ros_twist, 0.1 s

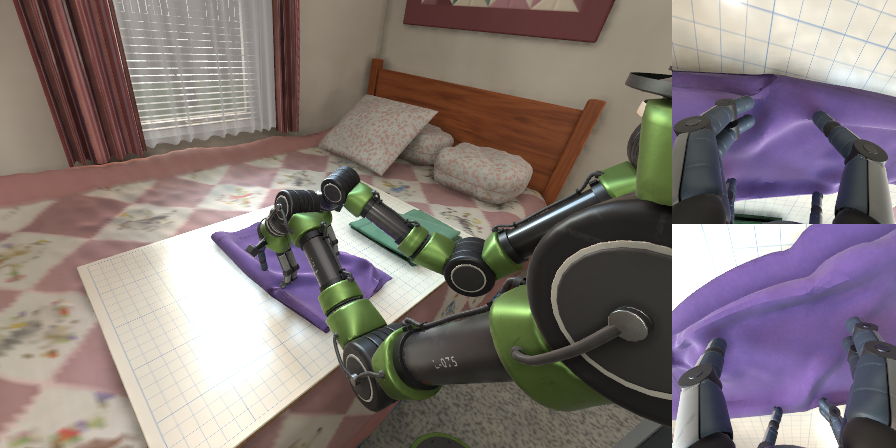R 671 -56 62, 0 0 -100, -100 0 0, 126, tips 0 -75 145, 12 74 146, -12 74 146. L 655 94 57, 0 -1 -100, 99 11 0, 65, tips 0 41 146, 12 -41 147, -12 -41 147. Base. Camera 133 470 614, 56 -63 -53, -70 -70 9

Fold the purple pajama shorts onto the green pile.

right_twist: {linear: {x: 0.002, y: -0.004, z: -0.022}, angular: {x: 0.00, y: 0.00, z: 0.00}}
right_gripper: {position: 0.126}
right_thumb: {thumb_x: 0.000, thumb_y: 0.000, thumb_z: 0.000}
right_index: {index_x: 0.000, index_y: 0.000, index_z: 0.000}
right_middle: {middle_x: 0.000, middle_y: 0.000, middle_z: 0.000}
left_twist: {linear: {x: 0.000, y: -0.007, z: -0.024}, angular: {x: 0.00, y: 0.00, z: 0.00}}
left_gripper: {position: 0.065}
left_thumb: {thumb_x: 0.000, thumb_y: 0.000, thumb_z: 0.000}
left_index: {index_x: 0.000, index_y: 0.000, index_z: 0.000}
left_middle: {middle_x: 0.000, middle_y: 0.000, middle_z: 0.000}
cmd_vel: {linear: {x: 0.000, y: 0.000}, angular: {z: 0.00}}
